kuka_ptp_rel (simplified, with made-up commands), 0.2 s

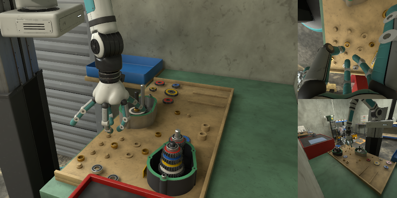R joints 44 45 118 1 17 19, 372 -300 99, 0 1 -100, 44 -90 -1, 30, tips 0 -23 147, 113 -36 129, 13 18 147, -14 19 146, -112 -36 129. Torso joints 837. Base. Camera 527 -1002 527, -6 90 -43, 100 6 0

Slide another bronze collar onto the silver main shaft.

PTP_REL {A1 -0.05, A2 2.00, A3 -0.82, A4 0.00, A5 -1.11, A6 1.54}
